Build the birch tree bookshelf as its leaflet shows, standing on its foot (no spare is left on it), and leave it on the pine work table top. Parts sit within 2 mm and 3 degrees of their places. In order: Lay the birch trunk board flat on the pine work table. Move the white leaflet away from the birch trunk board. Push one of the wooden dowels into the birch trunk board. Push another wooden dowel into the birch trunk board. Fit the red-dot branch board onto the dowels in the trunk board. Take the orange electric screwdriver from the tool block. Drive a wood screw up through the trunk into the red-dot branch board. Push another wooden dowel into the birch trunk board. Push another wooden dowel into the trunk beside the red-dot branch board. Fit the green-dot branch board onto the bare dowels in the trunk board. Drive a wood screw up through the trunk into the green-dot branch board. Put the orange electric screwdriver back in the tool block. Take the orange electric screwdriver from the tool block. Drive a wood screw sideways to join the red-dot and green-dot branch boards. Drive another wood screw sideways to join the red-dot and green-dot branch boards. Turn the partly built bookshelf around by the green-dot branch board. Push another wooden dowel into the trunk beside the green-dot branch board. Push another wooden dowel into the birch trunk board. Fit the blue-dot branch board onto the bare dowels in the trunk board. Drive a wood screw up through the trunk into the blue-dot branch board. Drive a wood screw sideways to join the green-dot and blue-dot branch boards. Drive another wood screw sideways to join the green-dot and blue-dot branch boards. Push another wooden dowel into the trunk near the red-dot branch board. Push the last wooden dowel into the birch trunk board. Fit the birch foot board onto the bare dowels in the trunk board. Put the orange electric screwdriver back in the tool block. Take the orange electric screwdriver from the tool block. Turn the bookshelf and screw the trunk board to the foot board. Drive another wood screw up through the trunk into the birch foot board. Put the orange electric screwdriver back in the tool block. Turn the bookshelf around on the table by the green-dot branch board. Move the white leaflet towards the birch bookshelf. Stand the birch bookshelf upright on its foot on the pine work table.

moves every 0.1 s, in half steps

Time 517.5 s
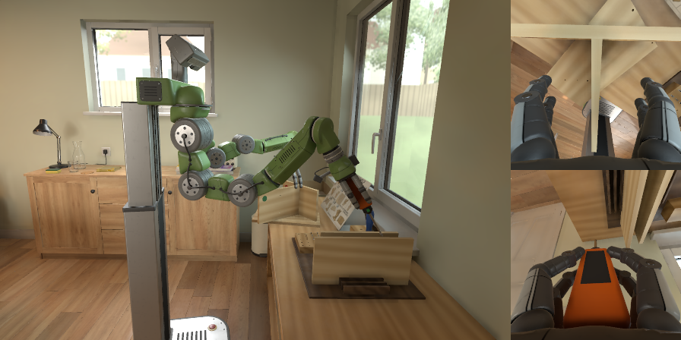C512 R582571466554583490518501598030t519477645i518524645m482526646r482475645e492569487 L552607659497600501556502417126t519574647i518427647m482426647r482573647e485548624

L500482492498530498500i500512500m500511500r500489500e504502498
L500476490498534498500t500492499i500511499m500510499r500490499e504490498
L500476488498536500500t500494500i500511500m500510500r500490500e506490496
L502478488500538500500t500495500i500512500m500511500r500489500e508496496
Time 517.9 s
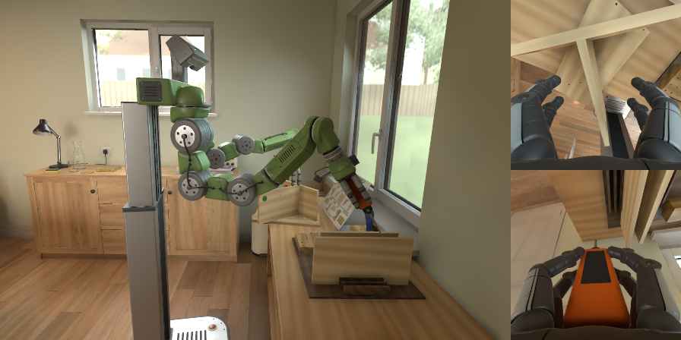C512 R582571466554583490518501598030t519477645i518524645m482526646r482475645e491569487 L552603657497600500534501406101t519559647i518442646m482441647r482559647e485548623

L502480490500540500500t500495500i500512500m500511500r500488500e506496498
Re504496500 L502482490498538500500t500494500i500512499m500511500r500489500e506498498
L504484490498538500500t500493500i500512494m500511497r500489496
L504486490498538498500t500492500i500512488m500511492r500488491
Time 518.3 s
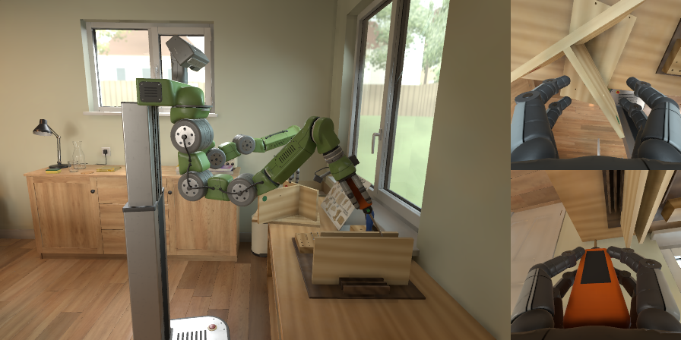C512 R582571466554583490518501598030t519477645i518524645m482526646r482475645e491569487 L554599655498600501506501400079t519552647i518457645m482454646r482545646e486547622

L502488490498538498500t500492500i500512486m500512487r500488486
L502490488498538500500t500492495i500511489m500512486r500489487
L502492488498538500500t500491492i500510495m500511491r500490492
Rt500535481i499451468 L502496488500538500500t500491489i500510498m500510496r500490497
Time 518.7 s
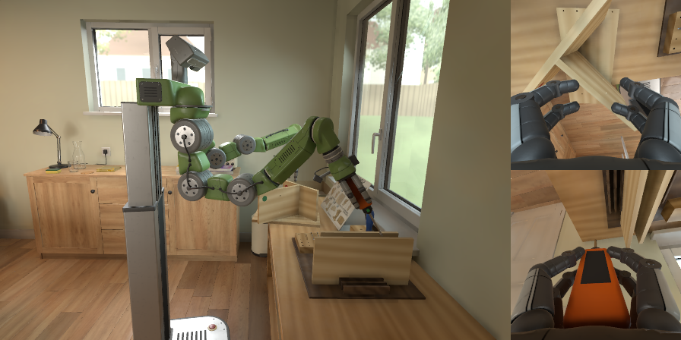C512 R582571466554583490518501598030t519477645i518524645m482526646r482475645e491569487 L555597653498600500478500403054t518541643i518471631m482470632r482530632e486547621

L502498488500538500500t500488488i500511499m500509499r500490499
L502498488498538500500t500490491m500512499r500488499
L502500490498538498500t500492495m500505500r500495500
L502504490500538498500t500494499i500504500m500505500r500495500
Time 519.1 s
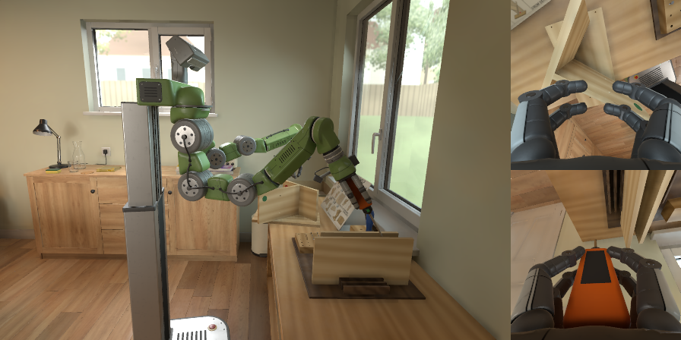C512 R582571466554583490518501598030t520478644i518524645m482526646r482475645e491569487 L556597650499600500451499413031t518528631i518481630m482481631r482519631e487549620

L500506490500538500500t500495500i500503500m500504500r500497500
L500508488498538500500t500493500
L500510488498538500500t500494500
L500510488500538500500t500494500m500501500
